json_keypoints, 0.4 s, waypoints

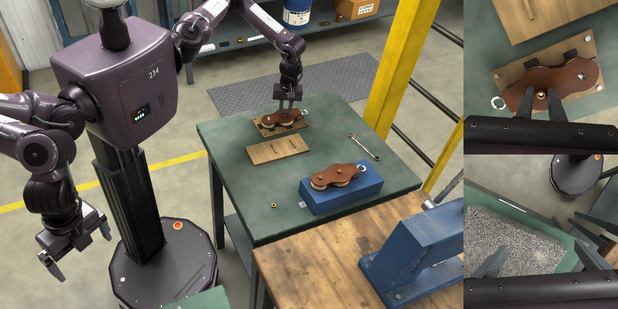R 331 -389 322, 0 0 -100, 0 100 0, 110. L 267 555 60, 0 0 -100, -85 -53 0, 22. Base. Camera 834 -521 1058, -43 55 -72, 79 61 0
{"right": {"points": [331.0, -388.9, 442.4, 330.7, -453.9, 322.4, 330.6, -323.9, 322.4]}, "left": {"points": [267.3, 555.1, 180.3, 249.4, 543.9, 60.4, 285.1, 566.1, 60.3]}, "base": [0.0, 0.0, 0.000]}

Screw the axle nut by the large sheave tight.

{"right": {"points": [331.2, -388.7, 442.3, 331.1, -453.6, 322.3, 331.0, -323.6, 322.4]}, "left": {"points": [267.7, 555.4, 182.0, 262.5, 534.6, 62.1, 272.8, 575.3, 61.9]}}
